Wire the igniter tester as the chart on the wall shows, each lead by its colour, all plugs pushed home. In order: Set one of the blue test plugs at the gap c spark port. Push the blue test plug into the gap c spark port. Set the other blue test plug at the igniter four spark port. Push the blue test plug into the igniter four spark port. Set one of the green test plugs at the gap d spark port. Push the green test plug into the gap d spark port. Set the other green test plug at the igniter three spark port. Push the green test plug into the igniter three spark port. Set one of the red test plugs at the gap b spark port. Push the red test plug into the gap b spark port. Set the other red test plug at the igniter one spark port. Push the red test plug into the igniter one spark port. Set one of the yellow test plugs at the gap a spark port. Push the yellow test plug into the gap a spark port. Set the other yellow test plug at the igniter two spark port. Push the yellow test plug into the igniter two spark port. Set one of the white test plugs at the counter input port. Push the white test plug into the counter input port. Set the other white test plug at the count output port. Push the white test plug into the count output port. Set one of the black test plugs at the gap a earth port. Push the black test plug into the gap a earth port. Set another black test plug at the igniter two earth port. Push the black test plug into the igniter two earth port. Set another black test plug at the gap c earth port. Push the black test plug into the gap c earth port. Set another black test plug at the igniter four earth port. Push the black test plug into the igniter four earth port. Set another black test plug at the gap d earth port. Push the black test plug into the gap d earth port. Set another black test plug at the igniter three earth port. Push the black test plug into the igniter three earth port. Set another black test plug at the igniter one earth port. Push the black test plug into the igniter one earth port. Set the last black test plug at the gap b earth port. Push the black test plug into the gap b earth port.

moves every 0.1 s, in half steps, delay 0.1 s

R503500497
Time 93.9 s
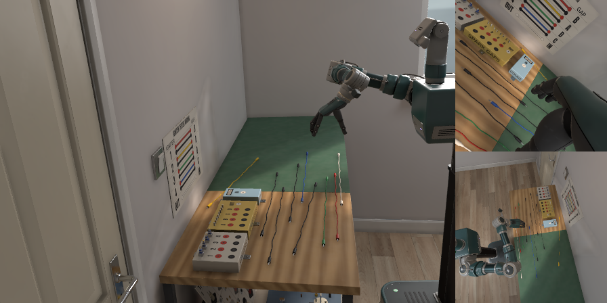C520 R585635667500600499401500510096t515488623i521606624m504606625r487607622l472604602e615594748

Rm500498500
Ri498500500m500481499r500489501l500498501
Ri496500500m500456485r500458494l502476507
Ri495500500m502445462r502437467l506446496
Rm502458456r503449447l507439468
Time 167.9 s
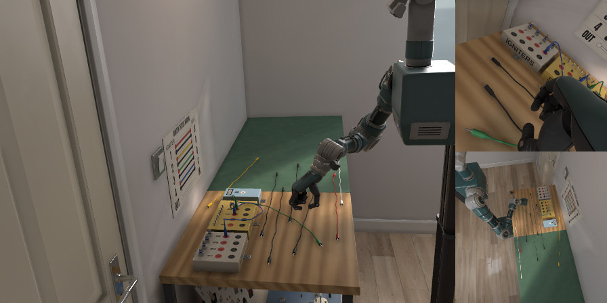C520 R553684595502598478400500493010t518529607i518565607m506543574r490540566l479539559e630646673

R539540479480502499500
R521522488489502500500
hold
hold
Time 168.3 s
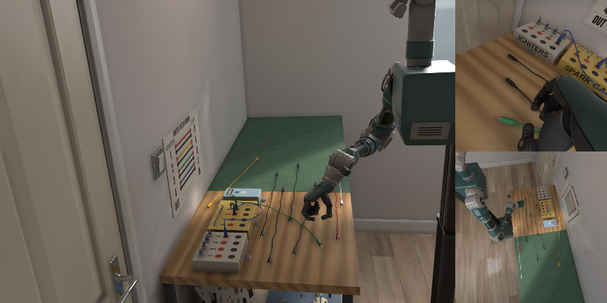C520 R560690592502594466400500495010t518529607i518565607m506543574r490540566l479539559e637646673

R499500498
hold
Re479484518
Re459470532
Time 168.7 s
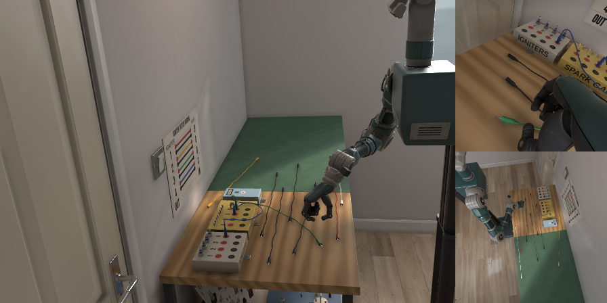C520 R559690592502594466400500495010t518529607i518565607m506543574r490540566l479539559e635645674

Re450462538
Re452462533
Re453462528
R503500497e452462526
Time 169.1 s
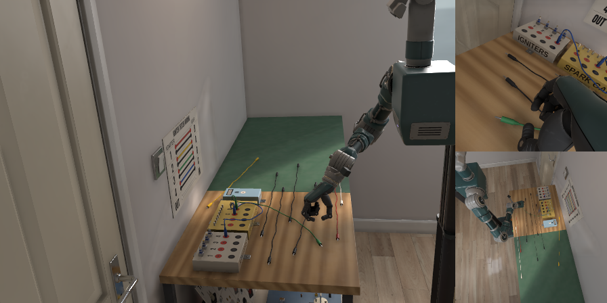C520 R559690592502594467400500495010t518529607i518565607m506543574r490540566l479539559e625638681

R503500497500498500500e453462522
Re468472516
hold
hold
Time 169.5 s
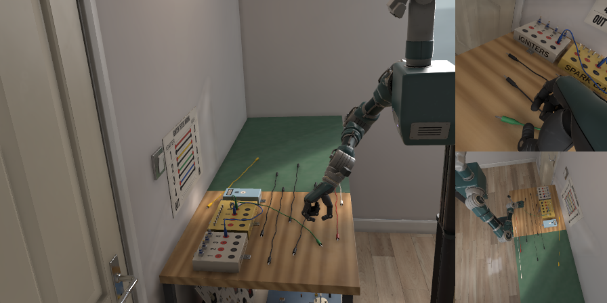C520 R559690592502594466400500494010t518529607i518565607m506543574r490540566l479539559e618633684

hold
hold
R498516488500496500500
R495534476500492500500
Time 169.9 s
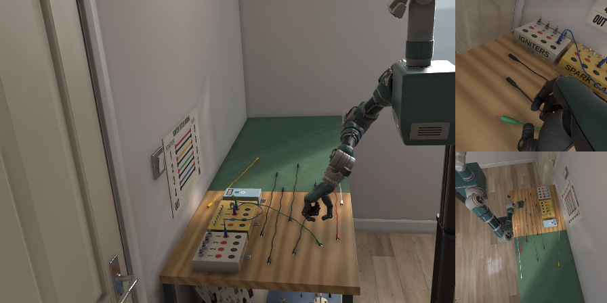C520 R559691591502594466400500493010t518529607i518565607m506543574r490540566l479539559e618633683

R495544470500488500500
R495546474500488500500
R495544481500490500500
R498540484500492500500
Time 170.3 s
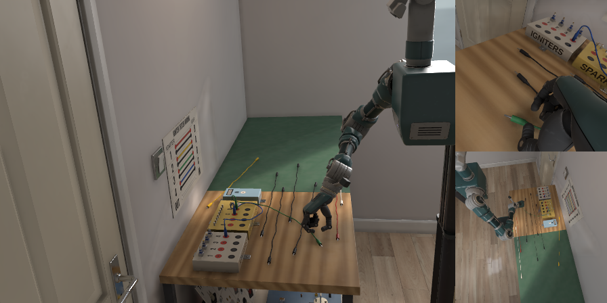C520 R558701586505594467401500485010t518529607i518565607m506543574r490540566l479539559e615637679

R500534487
R500528489e494508489
R500520494e495504493
R499514496
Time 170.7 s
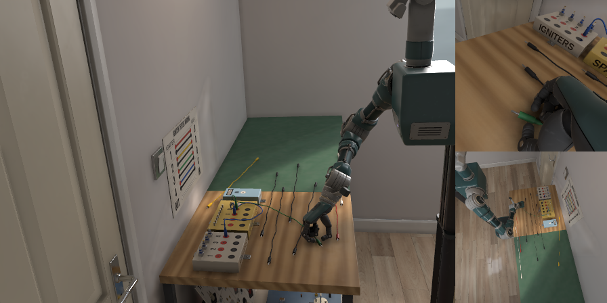C520 R557707585506594467401500484010t518529607i518565607m506543574r490540566l479539559e614639676

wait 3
R501502497
Rt499500500
Rt500504500i500495500
hold
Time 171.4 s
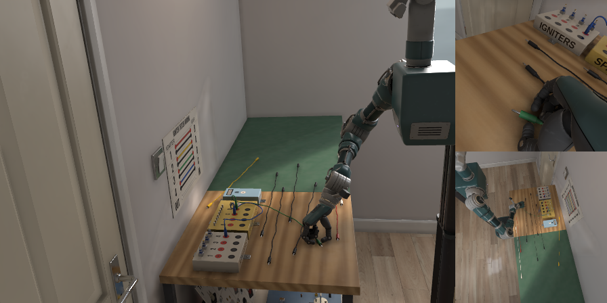C520 R557708584506594467401500484009t518530606i518564607m506543574r490540566l479539559e614639676

Rt500504500
Ri500495500
Rt499502500
Rt499502500i500495500
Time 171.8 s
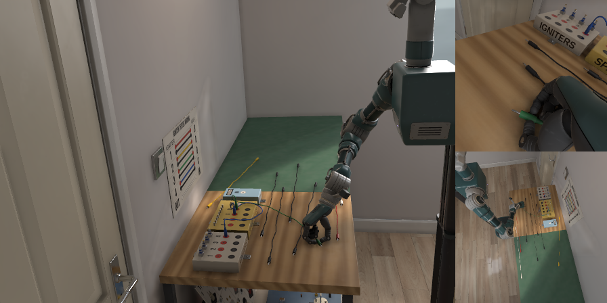C520 R557708584506594467401500484002t518534606i518558608m506543574r490540566l479539559e614639676

Rt500503500i501495500
Rt500499500i500499500
Rt500502498i500498498m500500499r500500499l500500499
Rt501504497i501496497m500500497r500500497l501500497
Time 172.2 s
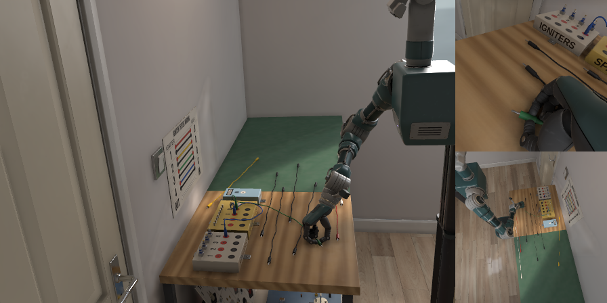C520 R557708584506594467401500484001t518534606i519556607m506543573r490540565l478539559e614639676

Rt500505497
Rt500505499m500500497r500500497l501501497
Rt500502500i500497500m500500497r500500497l501501497
Ri500498500m500500497
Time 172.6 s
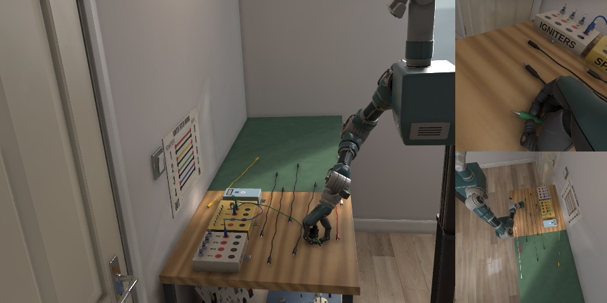C520 R557708584506594467401500484000t518535606i519556607m507543569r490540561l479540555e614639676

Rm500500497r500501497l500501498
R502496499t501504498i501496498m500500497
R502488499t501505498i501495498m500500497r500501498l500501498
R499474496t500504498m500500497r500501498
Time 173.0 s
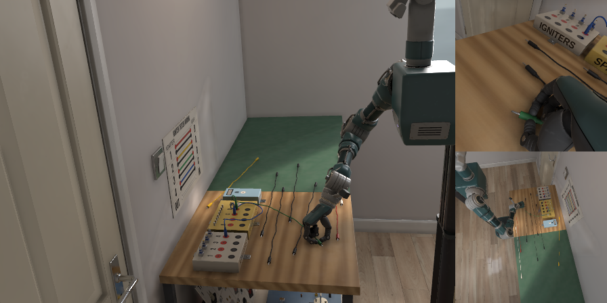C520 R557707585506594467401500484000t518535606i519556608m507543566r490541559l479541553e614639676

R496462495503498501500t500502499i500497499m500501498l500501498
R492452495507496502500r499501499
R487442494516494503500m500501500l500500501
R476434492524492506500m500500501
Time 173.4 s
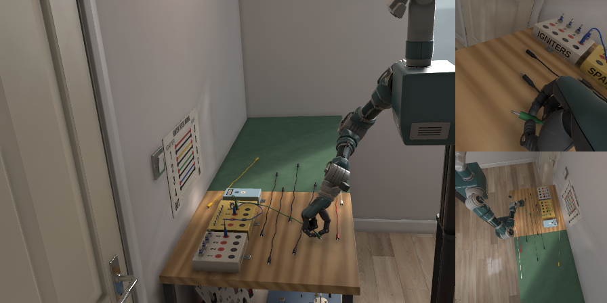C520 R555698584505596472402500481000t518535606i519556608m507544564r490542557l478542552e610636677

R465430487531488508500t501503499i501497498e427474480
R454434485535486508500t500503499e414470470
R447442484538486509500e414472459
R443454485538486511500l500500499e423474454
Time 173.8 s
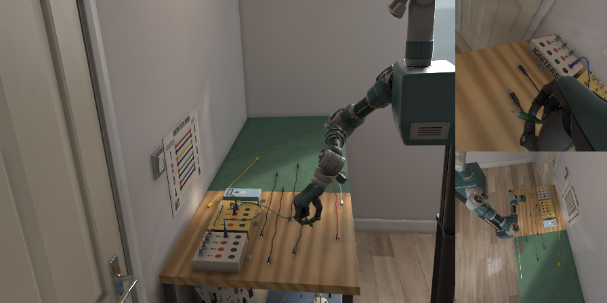C520 R546684583501600495404500473000t518535606i519556608m507544565r490542558l478541553e594631671

R441464484536486512500e428474450
R441470484535486513500l501500500e432472450
R441474484535486515500t501503499e438472448
R441478486535486515500e446472447
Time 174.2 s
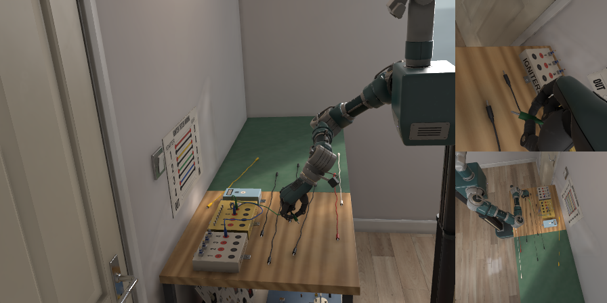C520 R531677581490597524408500462000t518535606i519556608m507544565r490542558l478541552e580626661

R441482486536486516500e453472447
R439486486534486517500e458474450
R439488486535486519500e462476450
R438490489533486520500e465476453
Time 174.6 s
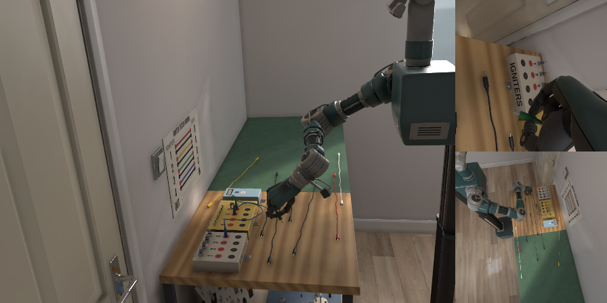C520 R518674580476586546412500453000t518535606i519556608m507544565r490542558l479541552e571620650

R438490489533486520500t500504498m500500499
R437494491533486520500
R438494493531486520500r500501499l500500499
R435498497530486523500t501505498i501496497m500501499
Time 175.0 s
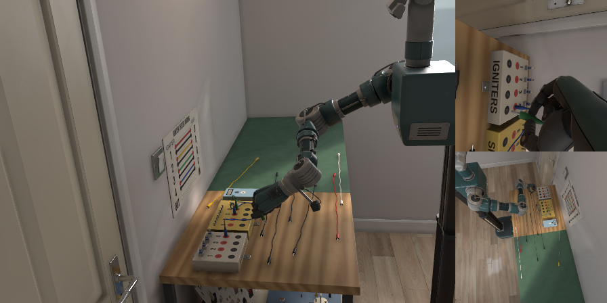C520 R503672579460569561417500445000t518535606i519556608m507544564r490543557l478541552e565616641

R433498497530486523500i501495497e485486459
R429502499530486523500t501506498i501494497r500500499e486486458
R423504501529486526500t501507497i501494497e491494459
R423510505525486527500e499510462
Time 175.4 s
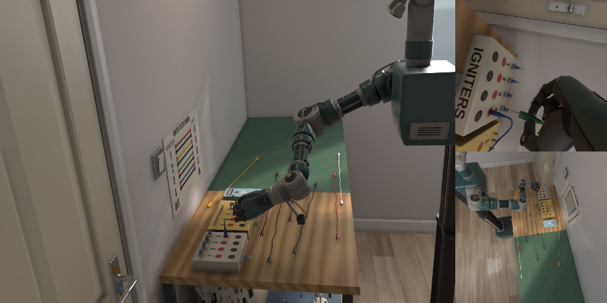C520 R489671580446549568422500438000t518535606i520555608m507545563r490543557l478541551e562614633

R427516506522488524500t501508497i501492496e513532465
R443526506516490520500m500500499e520544469
R463536505511494513500e525548469
R482538503505496507500e523540475
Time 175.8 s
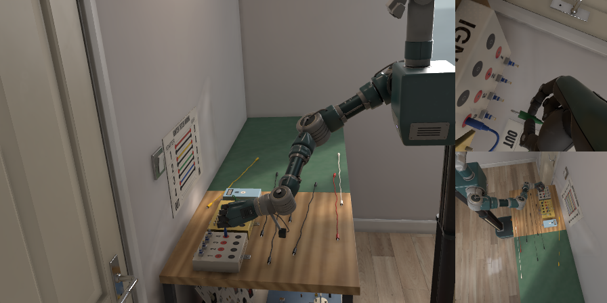C520 R476676581436532570426498433000t518536606i520555608m507545563r490543556l478541551e566621625

R494534500e518532480
R500522500t501506497i500493496e513520489
Rt501504498i500496497
Rt501503499i500497498m500500501
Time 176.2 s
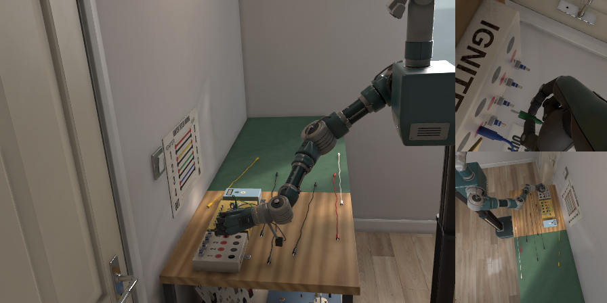C520 R475681582435531569427498432000t519535606i519555608m507545562r490543556l478541551e568626623

Rm500499502r500500501
Ri500496498l501500501
hold
R503506501
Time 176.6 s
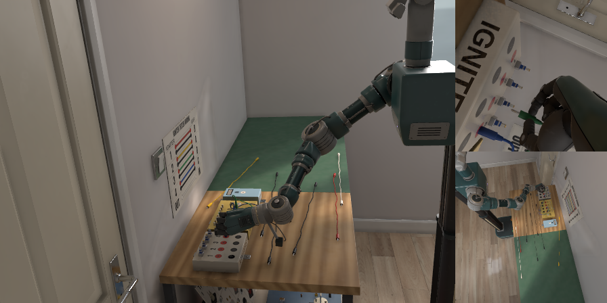C520 R475681582435531569427497432000t519535607i519556608m507544564r490543557l479541552e568626623

R505516502502500499500
R504526500e513520484
R504528499e518524480
R502524499e516522481
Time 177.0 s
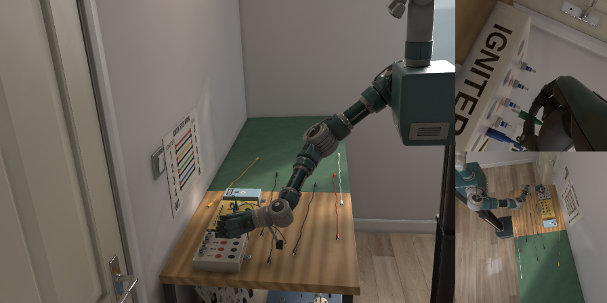C520 R475686582435531569427498432000t519535607i519556608m507544564r490543558l479541552e571629621

R502518499e511516485
R502514499e510512486
R504510499e508512488
R502506499e507508491
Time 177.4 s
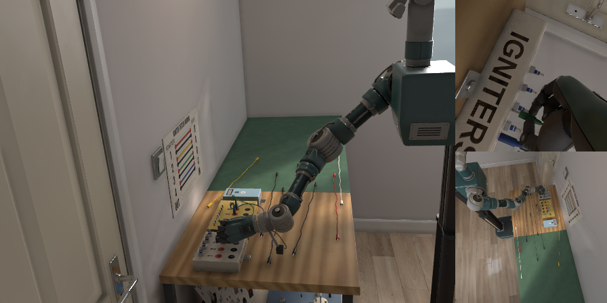C520 R475689582435531569427498432000t519535607i519556608m507544564r490543558l479541552e573632618

hold
hold
hold
Rt501506497i501495497m500500501
Rt501509495i502492496
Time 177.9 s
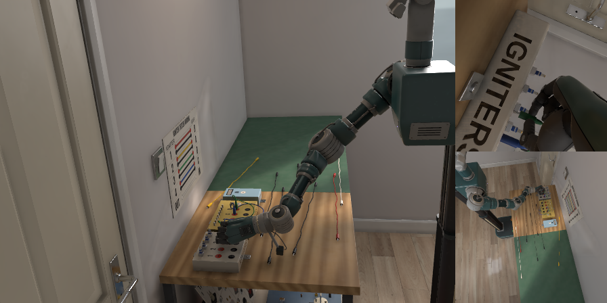C520 R475689582435531569427498432000t519535606i519556608m507544565r490543558l479541552e573632618

R503502501m500501499r500500499l500500499e507510497
R503506501e512514491
R504510500t501509495i501490494e509510490
R504510500t501511495i501488493m500500499
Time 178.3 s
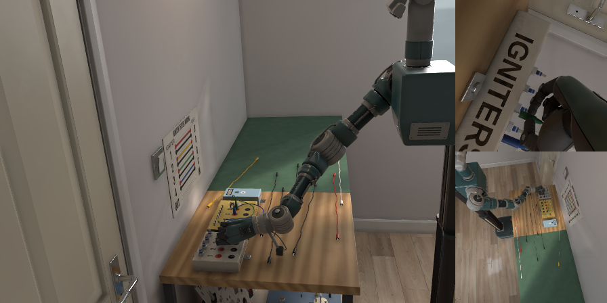C520 R475690582435531569427498432000t519536606i521556609m507545564r490543557l478541551e575634617

R504508500t501513493i500486491r500501499
R504508499t502514492i500485489
R502504499t504516490i504485489
Rt504518490i504483488
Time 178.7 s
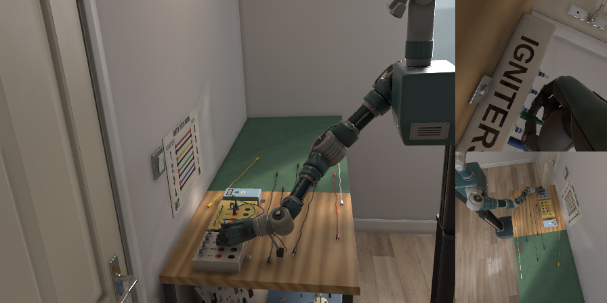C520 R475691582435531569427498432000t517536606i519555608m507545563r490543556l478541551e575634616

hold
hold
R502498499t502509495i502491494
R502496499t500500499i500499500
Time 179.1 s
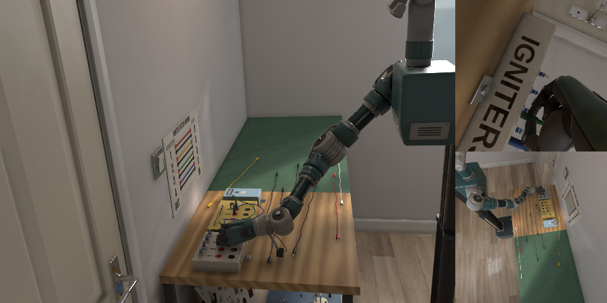C520 R475691582435531569427498432000t517536606i519555608m507545563r490543556l478541551e575634616

R502494499t500499500i500501500
Rt500498500i500502500
R501488502499500498500t500498500i500502499
R501480502497500497500t500497501i500502500
